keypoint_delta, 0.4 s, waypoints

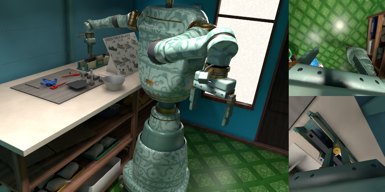R -391 499 1958, 0 100 0, -59 0 81, 23. L 217 334 681, 0 100 0, -64 0 77, 110. Base. Camera 603, 3 39 92, 100 -7 0

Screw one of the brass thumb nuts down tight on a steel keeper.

R500500500466501497537501501 L500500500 B500500500
